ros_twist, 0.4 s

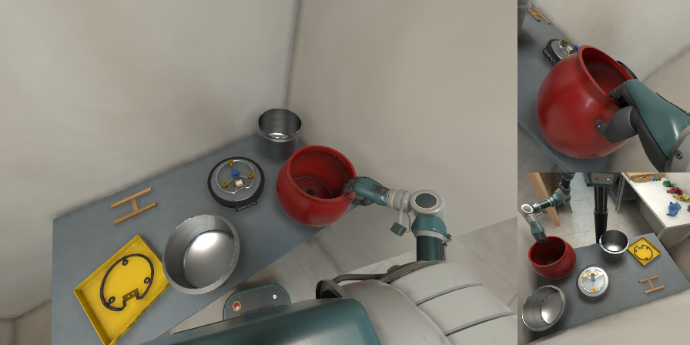R 357 -394 194, 27 18 -95, 77 54 33, 7, tips 15 33 123, 20 59 123, 5 53 124, -12 59 121, -27 78 109. Base. Head -12 56. Camera 121 -19 817, 55 -11 -83, -21 -98 0

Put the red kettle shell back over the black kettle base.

twist: {linear: {x: 0.000, y: -0.003, z: 0.058}, angular: {x: 0.06, y: -0.09, z: 0.01}}
gripper: {position: 0.000}
thumb: {thumb_x: 0.002, thumb_y: 0.001, thumb_z: 0.003}
index: {index_x: 0.000, index_y: 0.001, index_z: 0.003}
middle: {middle_x: 0.000, middle_y: 0.000, middle_z: 0.000}
ring: {ring_x: 0.000, ring_y: 0.000, ring_z: 0.000}
little: {little_x: 0.000, little_y: -0.012, little_z: 0.000}
cmd_vel: {linear: {x: 0.000, y: 0.000}, angular: {z: 0.000}}
head: {pan: 0.00, tilt: 0.00}
